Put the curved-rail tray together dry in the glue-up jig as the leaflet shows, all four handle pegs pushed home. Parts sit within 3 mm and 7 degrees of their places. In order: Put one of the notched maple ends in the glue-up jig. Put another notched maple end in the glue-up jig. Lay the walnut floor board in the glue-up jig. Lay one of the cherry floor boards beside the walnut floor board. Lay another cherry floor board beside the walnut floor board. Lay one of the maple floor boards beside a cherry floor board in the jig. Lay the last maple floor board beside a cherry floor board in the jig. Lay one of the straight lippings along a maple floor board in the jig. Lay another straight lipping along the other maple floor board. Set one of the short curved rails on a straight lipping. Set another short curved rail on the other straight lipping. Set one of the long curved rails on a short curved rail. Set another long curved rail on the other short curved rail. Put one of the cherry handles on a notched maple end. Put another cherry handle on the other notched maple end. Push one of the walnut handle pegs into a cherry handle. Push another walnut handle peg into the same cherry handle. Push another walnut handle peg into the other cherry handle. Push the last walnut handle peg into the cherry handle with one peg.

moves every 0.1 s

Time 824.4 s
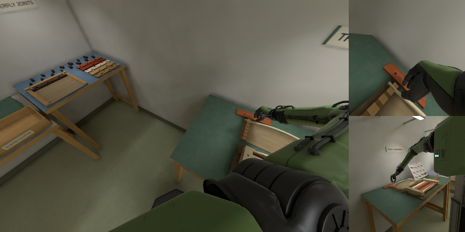C551 R638655367504600508528491596013t515533624i524561625m506561625r490540566e612558291 E477552

R544503477499511501500
R545500477499511500500
R544496477499511500500
R543492477499511501500
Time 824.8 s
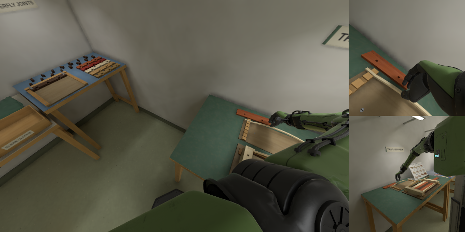C551 R657654357503600506543493590013t515533624i524561625m506561625r490540566e613561287 E477552

R541489479499510501500
R531489484499508500500
R519492490499505500500
R508496496500502500500
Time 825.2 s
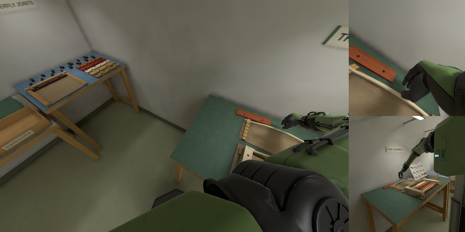C551 R668651351503600505552494586013t515533624i524561625m506561625r490540566e614562285 E477552

hold
R500500500
hold
hold
R500505500e500504500
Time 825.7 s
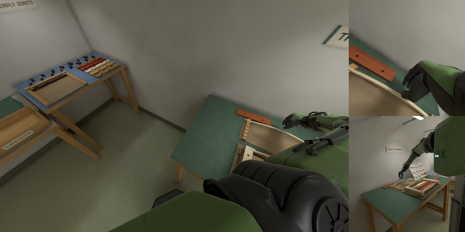C551 R669650351503600505552494585013t515533624i524561625m506561625r490540566e614562285 E477552

R500513500e500513500
R500521500e500520500
R500523500e500522500
R500521500e500521500
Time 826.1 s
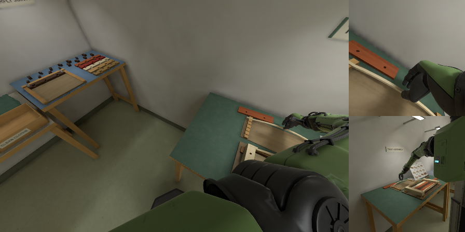C551 R669650351503600505552494585013t515533624i524561625m506561625r490540566e614563285 E477552

R500514500e500514500
hold
hold
hold
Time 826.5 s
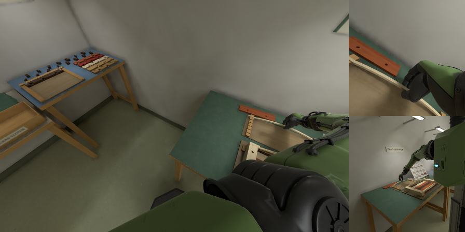C551 R669650351503600505552494585013t515533624i524561625m506561625r490540566e614562285 E477552

hold
hold
Rt500505500i500496500m500496500
hold
Rt500505500i500496500m500495500
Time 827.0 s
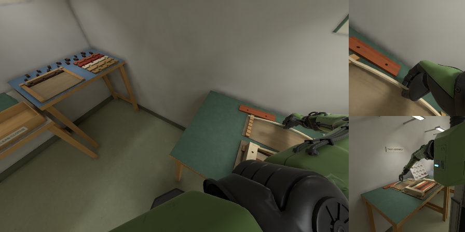C551 R669650351503600505552494585007t515536625i524558625m506558625r490540566e614562285 E477552

Rt500501500i500496500m500495500
Rt501502499i500501500m500499500
Rt501508497i499499499m500498498r500500499
Rt502514495i499496498m500496497r500500497
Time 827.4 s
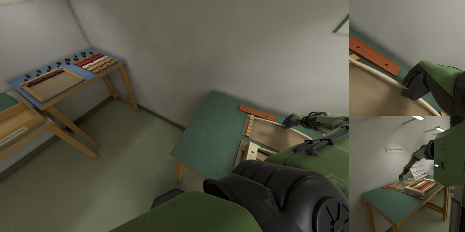C551 R669650351503600505552494585006t515536625i524557625m506557626r490540566e614562285 E477552

Rt501515495i499493498m499494497
Rm499493497r500500497
Rr500500497
Rr500500497
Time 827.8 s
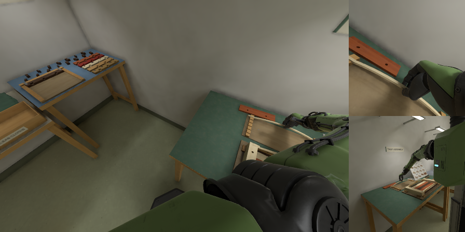C551 R669650351503600505552494585003t515539624i524557625m506557625r490540562e614562285 E477552

Rr500500497
hold
Rr500498499
hold
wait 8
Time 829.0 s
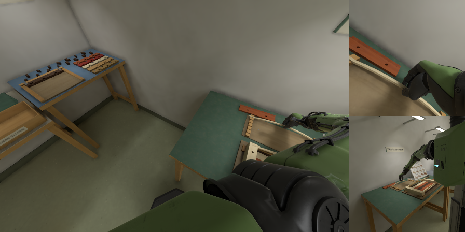C551 R669650351503600505552494585003t515539624i524557625m506557625r490538559e614562285 E477552

R500498500
R500493500e500493500
R499485500e500485500
R499479500e500479500
